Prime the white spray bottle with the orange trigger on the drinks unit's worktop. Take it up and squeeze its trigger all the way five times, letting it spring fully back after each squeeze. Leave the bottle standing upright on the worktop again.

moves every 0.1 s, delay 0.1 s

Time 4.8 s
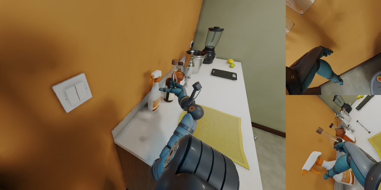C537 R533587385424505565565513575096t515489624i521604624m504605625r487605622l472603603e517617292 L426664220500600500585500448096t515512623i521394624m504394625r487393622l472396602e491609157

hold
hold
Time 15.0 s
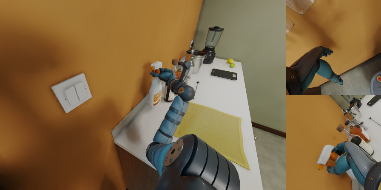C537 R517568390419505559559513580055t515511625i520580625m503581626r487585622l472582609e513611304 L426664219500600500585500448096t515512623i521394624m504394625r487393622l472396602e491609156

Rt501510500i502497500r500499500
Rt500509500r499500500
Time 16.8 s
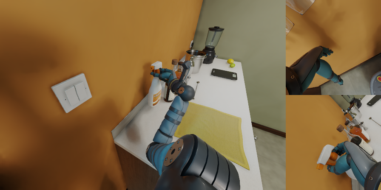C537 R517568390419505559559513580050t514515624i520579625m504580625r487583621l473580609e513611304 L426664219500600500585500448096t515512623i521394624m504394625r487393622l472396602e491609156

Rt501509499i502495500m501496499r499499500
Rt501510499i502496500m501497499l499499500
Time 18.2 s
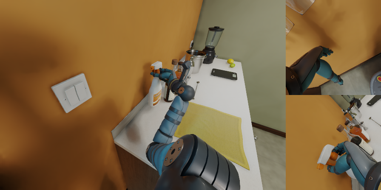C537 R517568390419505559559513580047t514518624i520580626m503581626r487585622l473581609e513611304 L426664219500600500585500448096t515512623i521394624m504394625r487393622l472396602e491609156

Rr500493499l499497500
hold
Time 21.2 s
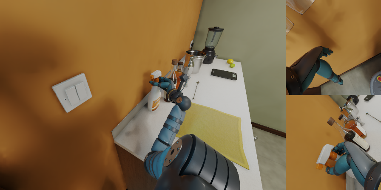C537 R518582391419504559559516580060t517507625i521582626m505582626r487586622l474582608e511614297 L426664220500600500585500448096t515512623i521394624m504394625r487393622l472396602e490609157

Rt498499500i500502500m500502500r500502500l500502500
Rt499499500i500502500m500502500r500503500l500502500
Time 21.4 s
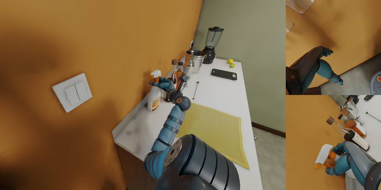C537 R518583391419505559558516579062t516506625i521583626m504584626r487587622l474583608e511614297 L426664220500600500585500448096t515512623i521394624m504394625r487393622l472396602e491609157

Rt499498500i500503500m500503500r500503500l499504500
Rt499492500i500510500m500509500r500508500l498514498
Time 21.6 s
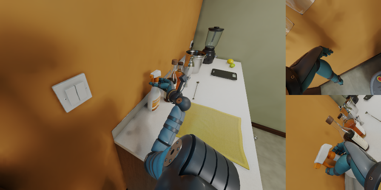C537 R518583391419505559558517579064t516505625i521584626m504585626r487589622l474585608e511614297 L426664220500600500585500448096t515512623i521394624m504394625r487393622l472396602e490609157

Rt499487500i500515500m500514500r500511500l498516496
Rt500485499i500514500m500516500r500513500l499514495
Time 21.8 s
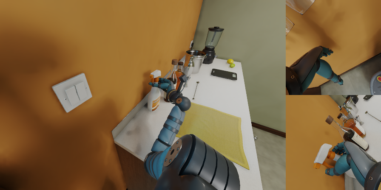C537 R518583391419505559558517579074t515501625i521590626m504590626r487593622l473594607e511614297 L426664220500600500585500448096t515512623i521394624m504394625r487393622l472396602e491609157

Rt500492499
Ri500505499
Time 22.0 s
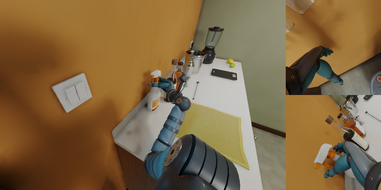C537 R518583391419505558558517579096t515490624i521601626m504602626r487603622l472601604e511614297 L426664220500600500585500448096t515512623i521394624m504394625r487393622l472396602e491609157

R502499498
R507499495
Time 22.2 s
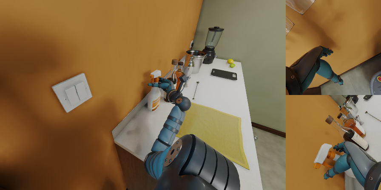C537 R518583391419505559558517579096t515490624i521603625m504603626r487604622l472602604e511614297 L426664220500600500585500448096t515512623i521394624m504394625r487393622l472396602e491609157

R512498490
R519497485e509503497
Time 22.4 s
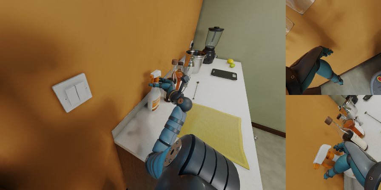C537 R520583390419505559558517579096t515490624i521603625m504603626r487604622l472602604e512615296 L426664220500600500585500448096t515512623i521394624m504394625r487393622l472396602e491609157

R525497481e513503496
R529498478e517504495
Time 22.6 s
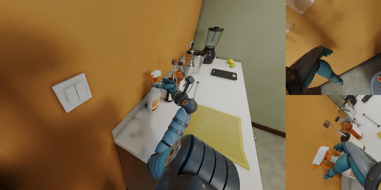C537 R526583385419505559558517579096t515490624i521604625m504603626r487604622l472602604e515616295 L426664220500600500585500448096t515512623i521394624m504394625r487393622l472396602e491609157

R530498477e519504494
R526497480e517502495
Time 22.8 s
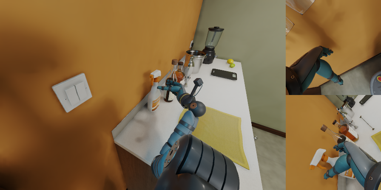C537 R532582380419505559559517579096t515490624i521604625m504603626r487604622l472602604e519617294 L426664220500600500585500448096t515512623i521394624m504394625r487393622l472396602e491609157

R521497484e513501497
R511498490
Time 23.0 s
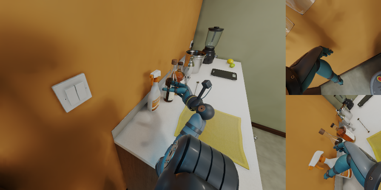C537 R536582378419505559558517579096t515490624i521604625m504603626r487604622l472602604e521617293 L426664220500600500585500448096t515512623i521394624m504394625r487393622l472396602e490609157

hold
hold
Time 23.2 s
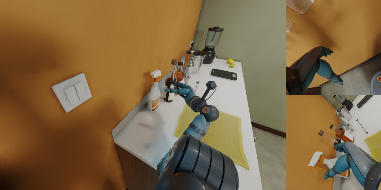C537 R538582376419505558558517579096t515490624i521604625m504603626r487604622l472602604e523617293 L426664220500600500585500448096t515512623i521394624m504394625r487393622l472396602e490609157

hold
hold
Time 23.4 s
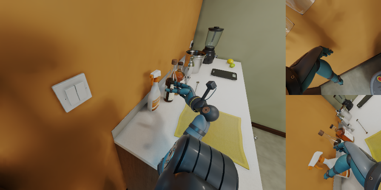C537 R538582376419505558558517579096t515490624i521604625m504603626r487604622l472602604e523617293 L426664220500600500585500448096t515512623i521394624m504394625r487393622l472396602e490609157

R500500499
R500501499
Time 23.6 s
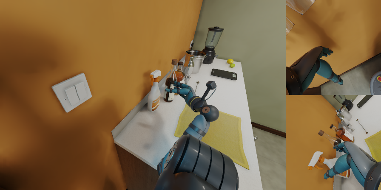C537 R538582376419505559558517579096t515490624i521604625m504603626r487604622l472602604e523617293 L426664220500600500585500448096t515512623i521394624m504394625r487393622l472396602e490609157

hold
hold
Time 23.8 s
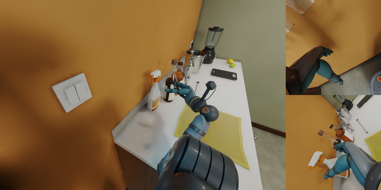C537 R538582376419505559558517579096t515490624i521604625m504603626r487604622l472602604e523617293 L426664220500600500585500448096t515512623i521394624m504394625r487393622l472396602e490609157

hold
hold
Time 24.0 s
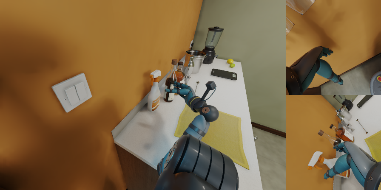C537 R538582376419505559558517579096t515490624i521604625m504603626r487604622l472602604e523617293 L426664220500600500585500448096t515512623i521394624m504394625r487393622l472396602e490609157

hold
hold
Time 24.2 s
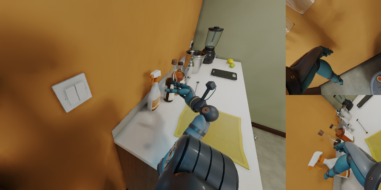C537 R538582376419505559558517579096t515490624i521604625m504603626r487604622l472602604e523617293 L426664220500600500585500448096t515512623i521394624m504394625r487393622l472396602e490609157

hold
hold
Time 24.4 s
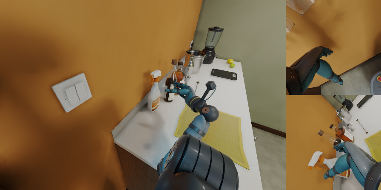C537 R538582376419505559558517579096t515490624i521604625m504603626r487604622l472602604e523617293 L426664220500600500585500448096t515512623i521394624m504394625r487393622l472396602e490609157

hold
hold
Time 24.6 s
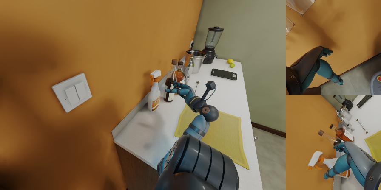C537 R538582376419505559558517579096t515490624i521604625m504603626r487604622l472602604e523617293 L426664220500600500585500448096t515512623i521394624m504394625r487393622l472396602e490609157

hold
hold
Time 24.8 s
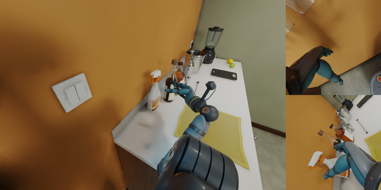C537 R538582376419505559558517579096t515490624i521604625m504603626r487604622l472602604e523617293 L426664220500600500585500448096t515512623i521394624m504394625r487393622l472396602e490609157

hold
hold
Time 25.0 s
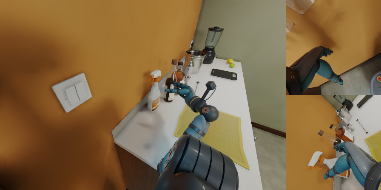C537 R538582376419505559558517579096t515490624i521604625m504603626r487604622l472602604e523617293 L426664220500600500585500448096t515512623i521394624m504394625r487393622l472396602e490609157

hold
hold
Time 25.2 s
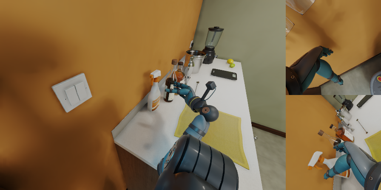C537 R538582376419505559558517579096t515490624i521604625m504603626r487604622l472602604e523617293 L426664220500600500585500448096t515512623i521394624m504394625r487393622l472396602e490609157

done
